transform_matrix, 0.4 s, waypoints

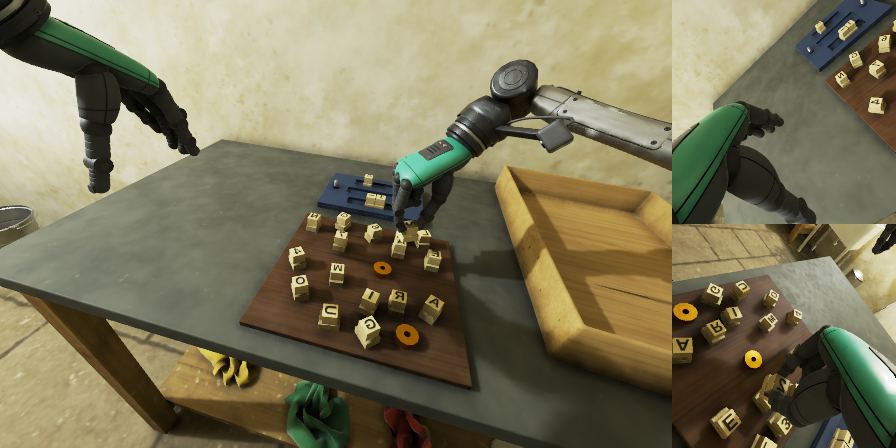R 576 -211 89, -1 0 -100, -1 100 0, 6, tips 15 32 124, 17 61 126, 7 45 63, -10 42 56, -22 42 51. L 581 139 196, 0 0 -100, -88 48 0, 96, tips 15 12 123, 21 -106 124, 4 -106 125, -13 -107 122, -28 -104 102. Base. Head -10 14. Camera 260 -17 328, 79 -18 -58, -17 -98 7
right matrix: -1.000 -0.006 -0.007 0.576 -0.006 1.000 -0.001 -0.211 0.007 -0.001 -1.000 0.089; gripper: 0.006; thumb: 0.015 0.032 0.124; index: 0.017 0.061 0.126; middle: 0.007 0.045 0.063; ring: -0.010 0.042 0.056; little: -0.022 0.042 0.051
left matrix: -0.476 -0.879 -0.003 0.581 -0.879 0.476 0.004 0.139 -0.002 0.005 -1.000 0.196; gripper: 0.096; thumb: 0.015 0.012 0.123; index: 0.021 -0.106 0.124; middle: 0.004 -0.106 0.125; ring: -0.013 -0.107 0.122; little: -0.028 -0.104 0.102
base: 0.000 0.000 0.000
head: -0.182 0.248

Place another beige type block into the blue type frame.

right matrix: -0.807 0.590 0.002 0.638 0.590 0.807 0.002 -0.201 0.000 0.003 -1.000 0.089; gripper: 0.000; thumb: 0.017 0.051 0.117; index: 0.019 0.041 0.118; middle: 0.007 0.044 0.064
left matrix: -0.469 -0.883 -0.001 0.581 -0.883 0.469 0.002 0.140 -0.001 0.001 -1.000 0.195
head: -0.186 0.249
